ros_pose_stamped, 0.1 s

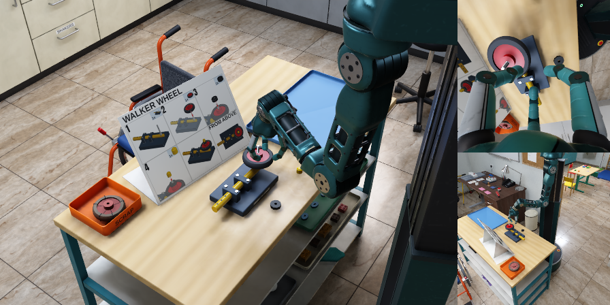R 317 -294 152, 2 -2 -100, -25 97 -2, 42, tips 0 -29 153, 25 14 152, -25 15 152. Base. Camera 162 941 1201, 16 -75 -64, -98 -20 -2
pose: {position: {x: 0.3167, y: -0.2938, z: 0.1522}, orientation: {x: -0.128, y: 0.992, z: -0.011, w: 0.008}}
gripper: {position: 0.0419}
thumb: {thumb_x: 0.0000, thumb_y: -0.0295, thumb_z: 0.1527}
index: {index_x: 0.0251, index_y: 0.0145, index_z: 0.1525}
middle: {middle_x: -0.0254, middle_y: 0.0147, middle_z: 0.1521}
base: {forward: 0.0000, left: 0.0000, turn_left: 0.000}

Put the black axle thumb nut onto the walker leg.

pose: {position: {x: 0.2930, y: -0.2552, z: 0.1237}, orientation: {x: -0.165, y: 0.986, z: -0.003, w: 0.003}}
gripper: {position: 0.0417}
index: {index_x: 0.0253, index_y: 0.0148, index_z: 0.1525}
middle: {middle_x: -0.0261, middle_y: 0.0149, middle_z: 0.1520}
base: {forward: 0.0000, left: 0.0000, turn_left: 0.001}
